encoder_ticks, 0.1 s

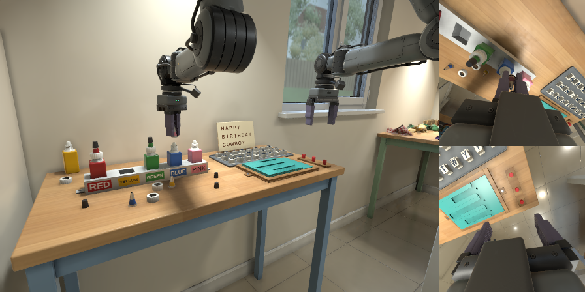R joints -38 -1 2 131 -2 -94 0, 219 -250 180, 0 0 -100, 0 -100 0, 94. L joints -23 -1 5 117 16 -94 20, 292 297 146, 0 0 -100, 65 -76 0, 16. Torso joints 692. Base. Camera -459 378 269, 93 -30 -22, -31 -95 2
1618,2033,2065,3542,2030,984,2044,94,1784,2039,2105,3380,2227,980,2276,16,692,0,0,2048

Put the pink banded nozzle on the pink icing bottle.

1618,2033,2065,3542,2030,984,2044,94,1776,2094,1983,3386,2256,984,2404,12,692,0,0,2048
